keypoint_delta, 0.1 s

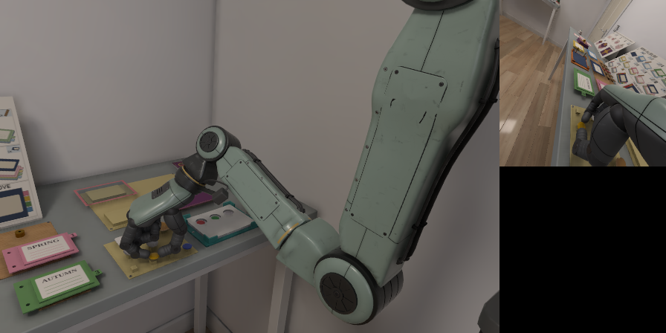R -162 448 596, -3 100 0, -96 -3 -27, 4, tips 23 38 129, 24 71 131, 8 52 78, -13 50 70. Base. Camera 461, 3 37 93, 100 -8 0

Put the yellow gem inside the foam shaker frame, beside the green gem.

R511489517495500498504500501t500506498i501494497m500501499r500501498 B500500500
